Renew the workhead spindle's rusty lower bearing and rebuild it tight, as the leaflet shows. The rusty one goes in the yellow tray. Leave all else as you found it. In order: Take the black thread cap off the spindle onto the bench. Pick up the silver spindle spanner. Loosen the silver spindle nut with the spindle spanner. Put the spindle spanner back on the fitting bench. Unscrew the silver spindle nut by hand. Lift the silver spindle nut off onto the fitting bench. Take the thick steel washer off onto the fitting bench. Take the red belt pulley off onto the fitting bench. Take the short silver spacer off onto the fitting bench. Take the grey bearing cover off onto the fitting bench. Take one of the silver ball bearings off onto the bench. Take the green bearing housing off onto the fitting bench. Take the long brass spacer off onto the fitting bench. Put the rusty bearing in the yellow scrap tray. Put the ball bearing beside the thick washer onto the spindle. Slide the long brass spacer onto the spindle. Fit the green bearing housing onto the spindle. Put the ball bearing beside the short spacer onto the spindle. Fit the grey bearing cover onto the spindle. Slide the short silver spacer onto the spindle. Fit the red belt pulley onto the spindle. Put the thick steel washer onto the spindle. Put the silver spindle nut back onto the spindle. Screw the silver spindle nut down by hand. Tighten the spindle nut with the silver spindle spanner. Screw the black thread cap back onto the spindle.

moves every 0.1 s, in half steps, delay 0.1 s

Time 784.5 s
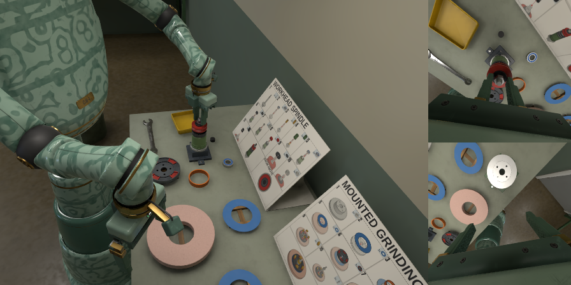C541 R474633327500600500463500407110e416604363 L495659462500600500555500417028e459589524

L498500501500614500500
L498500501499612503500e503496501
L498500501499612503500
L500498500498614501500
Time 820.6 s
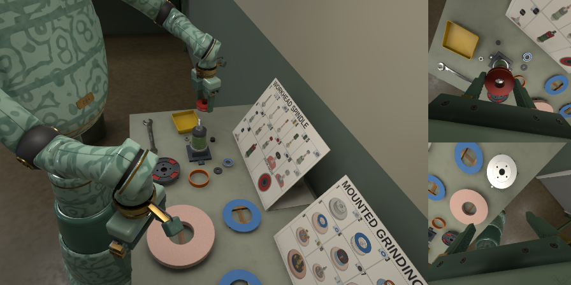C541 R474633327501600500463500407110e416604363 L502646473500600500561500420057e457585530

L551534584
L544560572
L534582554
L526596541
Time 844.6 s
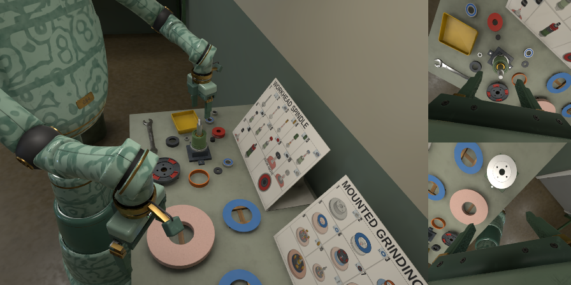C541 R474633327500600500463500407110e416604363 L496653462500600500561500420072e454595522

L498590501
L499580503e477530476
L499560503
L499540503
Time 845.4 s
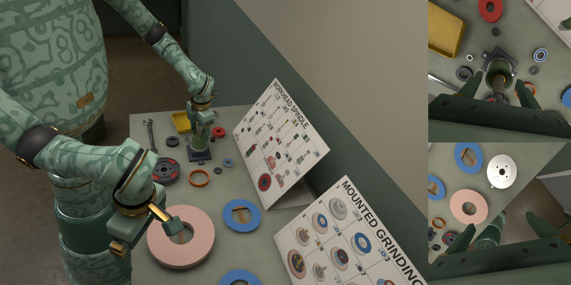C541 R474633327500600500463500407110e416604363 L495675462499600500561500420055e449602516

L501500502500500500490
L501500502500500500490
L501500502500500500490
hold
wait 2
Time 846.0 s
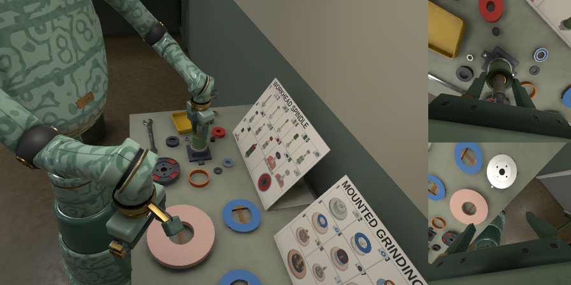C541 R474633327501600500463500407110e416604363 L495675462499600500561500420056e449602516

hold
L500472500
L500442500
L499422498
L499412498
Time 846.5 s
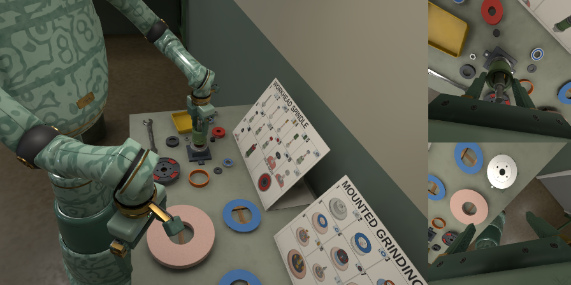C541 R474633327500600500463500407110e416604363 L495665462499600500561500420056e451598519

L501408497
L501410497
L499412498e521472516
L502414499e523470512
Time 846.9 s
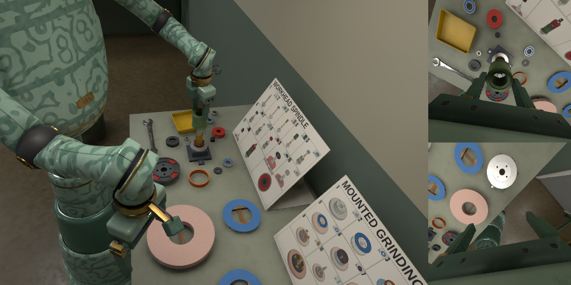C541 R474633327500600500463500407110e416604363 L495646462499600500561500421056e456592524

L516424507
L535438517
L564464530
L584492541
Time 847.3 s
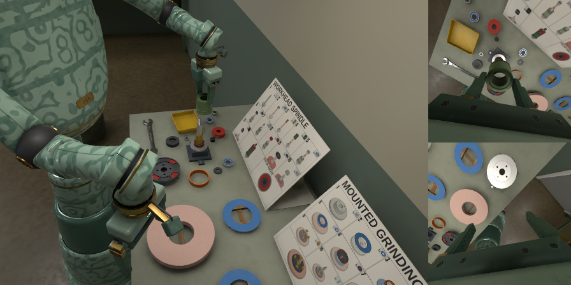C541 R474633327501600500463500407110e416604363 L503634466499600500561500420056e461585526

L578530538
L562562531501500497500
L541586523
L527596514
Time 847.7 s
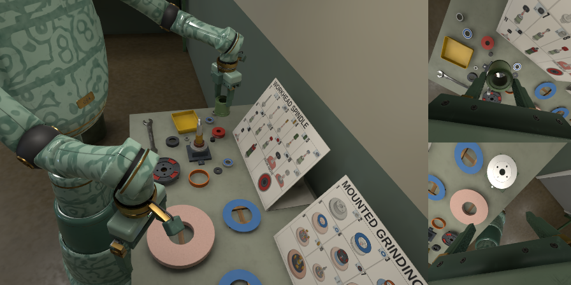C541 R474633327500600500463500407110e416604363 L517648473499600500560500420056e462590520

L514602508
L507604505
L504602502
L503596501
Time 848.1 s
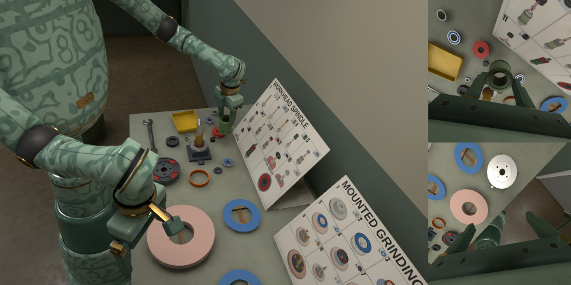C541 R474633327500600500463500407110e416604363 L520672475499600500560500420056e460597511

L500580500
L499560498
L499538498
L499522498
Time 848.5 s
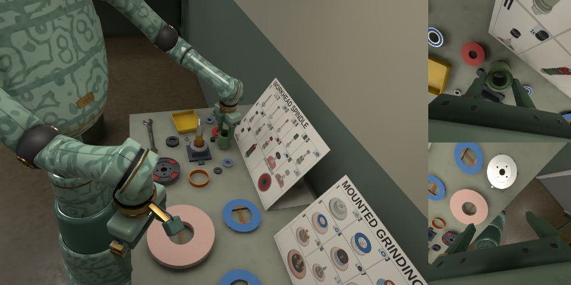C541 R474633327500600500463500407110e416604363 L520687475500600500560500420056e461601502

L499508498
hold
L497500499
hold
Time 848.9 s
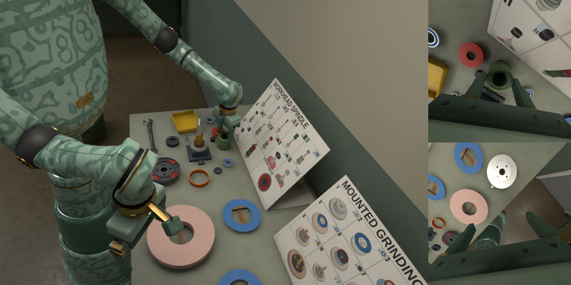C541 R474633327500600500463500407110e416604363 L520688475500600500560500420056e461601502

L497504499500500500516
hold
hold
hold
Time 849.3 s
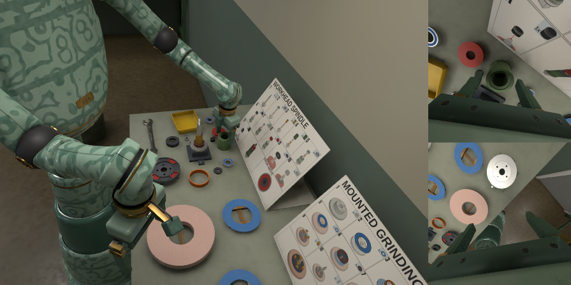C541 R474633327500600500463500407110e416604363 L520689475500600500560500420072e461601501

L500494500
L500470500
L498440501
L496414500e489490545
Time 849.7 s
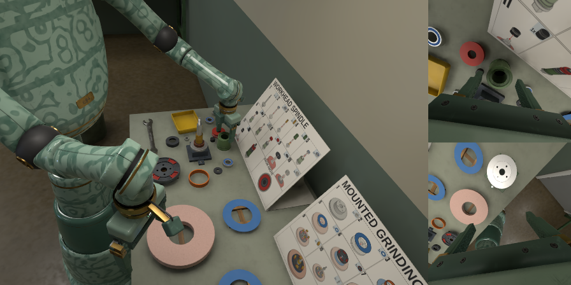C541 R474633327500600500463500407110e416604363 L520682475500600500560500420072e460600506

L494396497
L489390493
L478390490499500503470
L462398483
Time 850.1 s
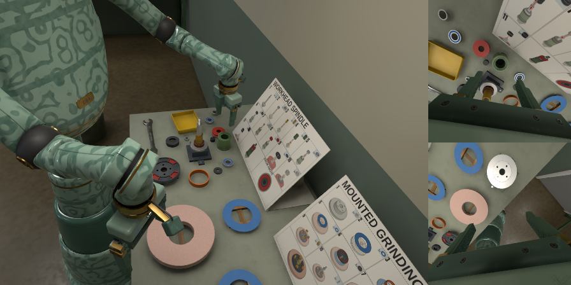C541 R474633327500600500463500407110e416604363 L517658473501600500561500420070e459595516

L446414474
L424448461
L411484454
L424518461
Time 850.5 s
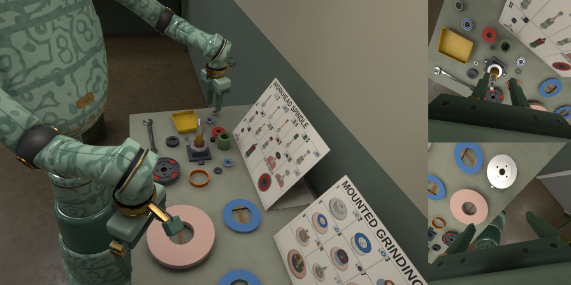C541 R474633327500600500463500407110e416604363 L502646466500600500560500420042e457592523

L448544474
L473570486
L491586496500500500500e468538477
L498588501
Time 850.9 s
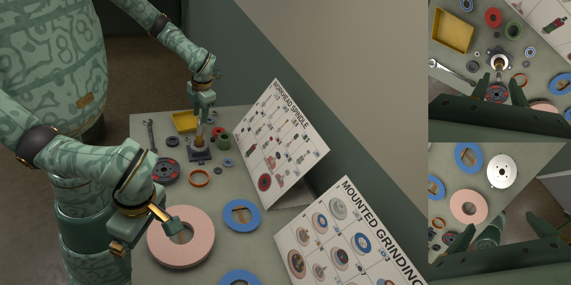C541 R474633327500600500463500407110e416604363 L495660462499600500561500420042e451599519

L498582501
L498562501
L500540500
L500520500
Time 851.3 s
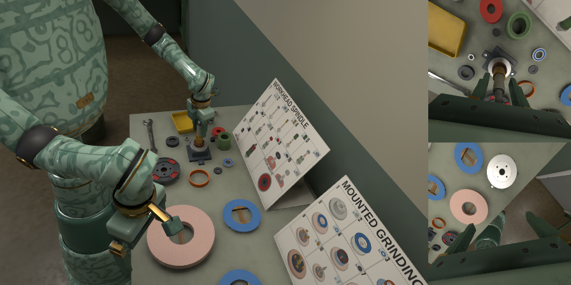C541 R474633327501600500463500407110e416604363 L495675462499600500561500420042e448603515

L500504500499500498460
L498498501500500500460
L498498501500500500460
L500500500500500500490
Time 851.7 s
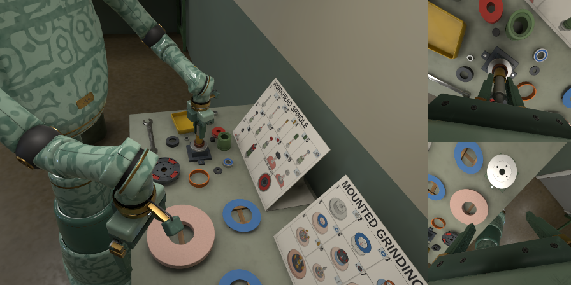C541 R474633327501600500463500407110e416604363 L495675462500600500560500420027e448603515

L500500500500500500490
L500500500500500500490
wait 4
L500470500
L500440500
L500422500
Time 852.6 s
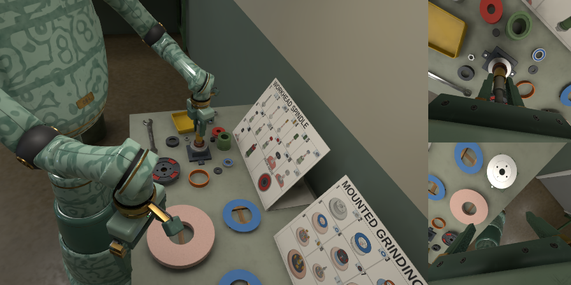C541 R474633327500600500463500407110e416604363 L495669462500600500561500420027e449601517

L500414500
L500410500500500500500e518474520
L500412500
L500414504
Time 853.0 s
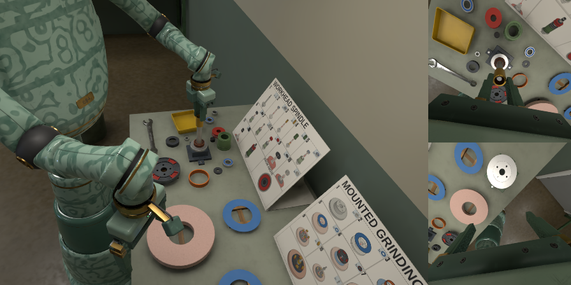C541 R474633327500600500463500407110e416604363 L495650462500600500561500420027e453595522

L504420514
L510444545
L516474579e484460553
L517512589
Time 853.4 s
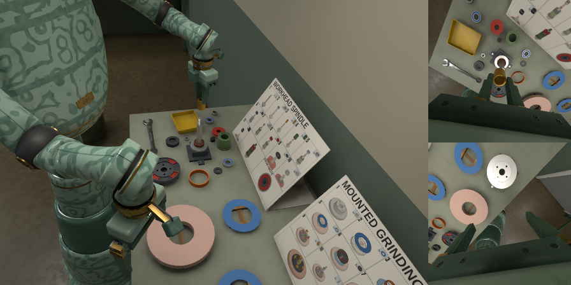C541 R474633327500600500463500407110e416604363 L497638472500600500561500420027e454586531

L515548582
L512578557
L508600534
L505610520
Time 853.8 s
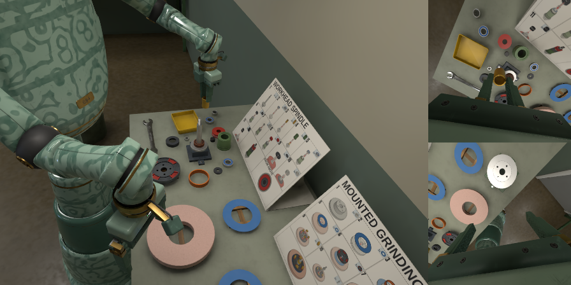C541 R474633327501600500463500407110e416604363 L500655485499600499561500421027e447588534

L503612512e475552461
L500610507e479552456
L500606504e487546454
L500592500
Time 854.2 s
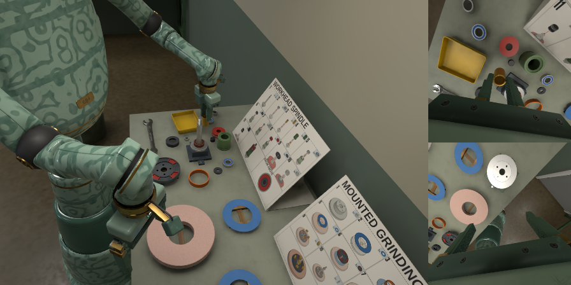C541 R474633327500600500463500407110e416604363 L500679488499600500561500421027e443599525

L501572497
L501548497
L499528498
L499512498
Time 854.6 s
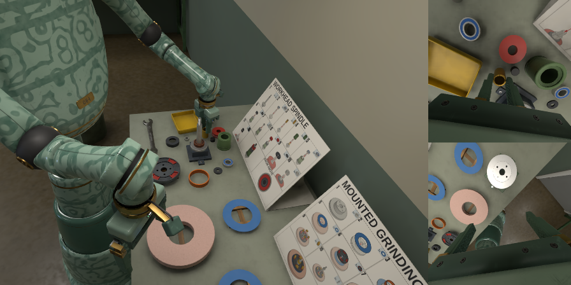C541 R474633327500600500463500407110e416604363 L501691488500600500561500421027e443603519

hold
hold
hold
L499502498500500500515
hold
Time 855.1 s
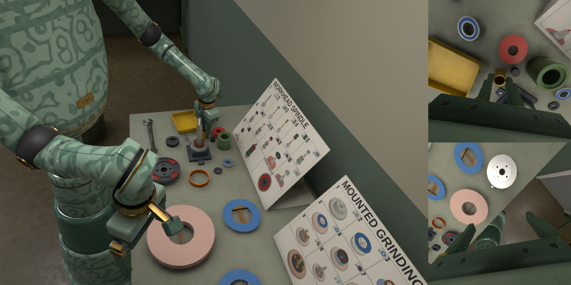C541 R474633327500600500463500407110e416604363 L500692488500600500561500420038e443603518

hold
hold
L499484498
L499456498
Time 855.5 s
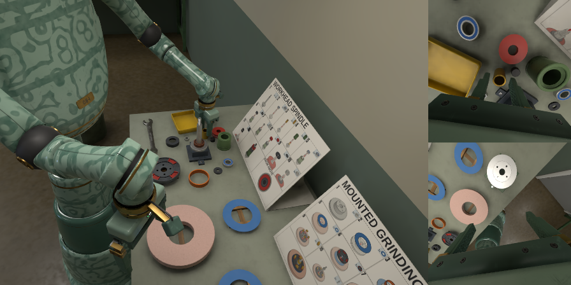C541 R474633327500600500463500407110e416604363 L500691487500600500561500420042e443603519

L500428500
L498406497502500499500
L497394490504500495514
L497390483507500492500e506468534
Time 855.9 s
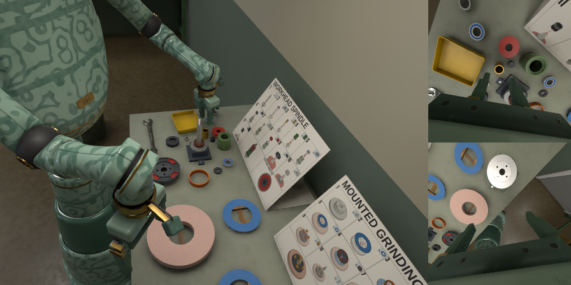C541 R474633327500600500463500407110e416604363 L500671486503600502561499421050e443596528

L495400468513500483500e506482515
L492414449523500473500e509504488
L489438433531500461500e507534457
L490468423536500454500e497562423
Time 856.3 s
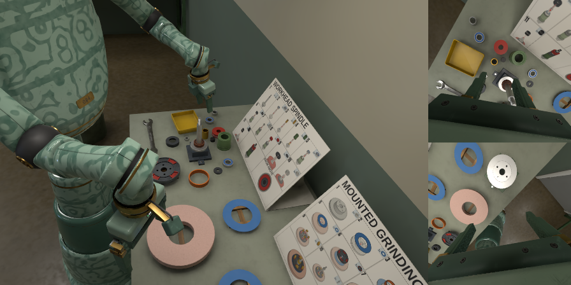C541 R474633327500600500463500407110e416604363 L499653476523596517560500420056e444597527

L492484426532500456500
L493490440526500464500
L495494464515500478500
L498496485506500490500
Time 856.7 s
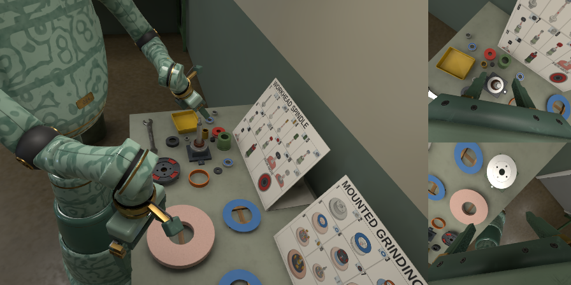C541 R474633327500600500463500407110e416604363 L497650464546582535561500421056e442608511

hold
hold
hold
L497500499
hold
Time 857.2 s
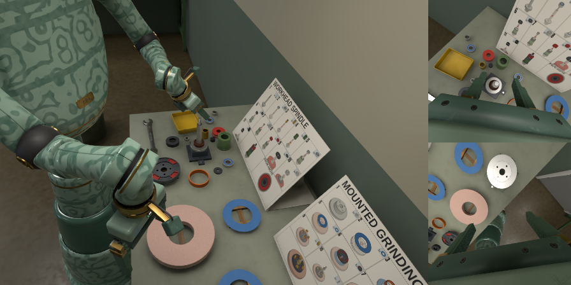C541 R474633327500600500463500407110e416604363 L497650463547581535561500421056e442608511

hold
hold
L498524501
L496550500501500502500
